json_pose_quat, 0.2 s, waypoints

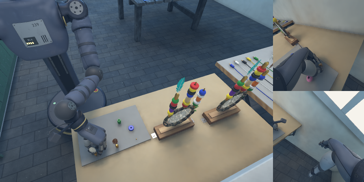R 540 -220 1035, 0 0 -100, 100 0 0, 96, tips 15 -12 123, 21 106 124, 4 106 125, -13 107 122, -28 104 102. L 685 108 747, 29 -19 -94, -54 -84 0, 3, tips 15 -32 125, 16 -57 126, 6 -43 74, -10 -40 66, -21 -39 59. Base. Camera 907 179 1362, -57 27 -77, 41 91 2
{"right": {"position": [0.540, -0.220, 1.035], "rotation": [0.000, -0.707, -0.707, 0.000], "gripper": 0.096, "thumb": [0.015, -0.012, 0.123], "index": [0.021, 0.106, 0.124], "middle": [0.004, 0.106, 0.125], "ring": [-0.013, 0.107, 0.122], "little": [-0.028, 0.104, 0.102]}, "left": {"position": [0.685, 0.108, 0.747], "rotation": [0.049, 0.945, -0.278, 0.167], "gripper": 0.003, "thumb": [0.015, -0.032, 0.125], "index": [0.016, -0.057, 0.126], "middle": [0.006, -0.043, 0.074], "ring": [-0.010, -0.040, 0.066], "little": [-0.021, -0.039, 0.059]}, "base": [0.000, 0.000, 0.000]}

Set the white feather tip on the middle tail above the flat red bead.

{"left": {"position": [0.685, 0.108, 0.749], "gripper": 0.000, "thumb": [0.016, -0.041, 0.122], "index": [0.017, -0.049, 0.122], "middle": [0.006, -0.043, 0.071], "ring": [-0.010, -0.040, 0.064], "little": [-0.021, -0.039, 0.057]}}
